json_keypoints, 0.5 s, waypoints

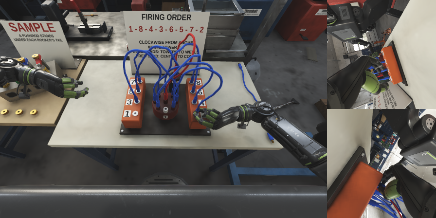R 372 -138 962, 56 82 -13, -82 57 1, 7, tips 11 40 122, 21 62 126, 4 62 127, -10 43 56, -22 42 51. L 469 342 1002, 55 -67 -49, 77 64 0, 40, tips 15 -19 125, 24 -74 125, 6 -74 126, -10 -40 66, -22 -40 59. Base. Head 0 57. Camera 85 5 1428, 54 0 -84, 0 -100 0
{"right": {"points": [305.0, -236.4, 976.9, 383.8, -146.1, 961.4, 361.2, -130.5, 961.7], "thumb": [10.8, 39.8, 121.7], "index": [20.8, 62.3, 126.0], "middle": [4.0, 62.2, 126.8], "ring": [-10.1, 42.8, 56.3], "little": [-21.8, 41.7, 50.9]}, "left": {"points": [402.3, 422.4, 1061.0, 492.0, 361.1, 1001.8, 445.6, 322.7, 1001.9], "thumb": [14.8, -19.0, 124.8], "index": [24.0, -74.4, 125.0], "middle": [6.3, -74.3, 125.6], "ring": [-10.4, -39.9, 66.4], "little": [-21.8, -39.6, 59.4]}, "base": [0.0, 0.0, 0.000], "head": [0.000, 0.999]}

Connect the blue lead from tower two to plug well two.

{"right": {"points": [302.9, -239.0, 961.2, 380.6, -148.1, 946.9, 364.4, -136.4, 947.0], "thumb": [21.0, 77.9, 97.4], "index": [18.7, 34.7, 112.9], "middle": [4.0, 33.8, 111.0], "ring": [-10.4, 42.1, 57.3], "little": [-21.4, 41.5, 51.4]}, "left": {"points": [404.8, 420.8, 1061.1, 494.2, 359.6, 1001.3, 447.8, 321.2, 1001.6], "thumb": [14.7, -19.2, 124.8], "index": [24.0, -74.7, 125.3], "middle": [6.3, -74.5, 125.6], "ring": [-9.5, -39.8, 66.4], "little": [-21.6, -39.5, 59.5]}, "base": [0.1, -0.5, 0.000]}
